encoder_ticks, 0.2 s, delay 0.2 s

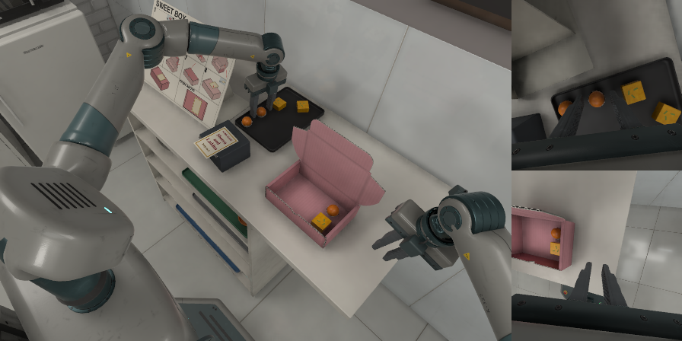R joints 98 56 -82 112 -73 89 -122, 542 -251 112, 0 26 -97, -1 -97 -26, 22. L joints 110 34 -122 76 -77 79 -64, 724 334 29, 2 15 -99, 98 -18 -1, 56. Torso joints 559. Camera 128 -266 819, 41 43 -80, 72 -69 0
3157,2688,1114,3327,1219,3055,665,22,3297,2432,659,2908,1177,2945,1317,56,559

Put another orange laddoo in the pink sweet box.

3158,2688,1114,3327,1219,3055,665,22,3290,2434,658,2913,1171,2937,1321,56,559
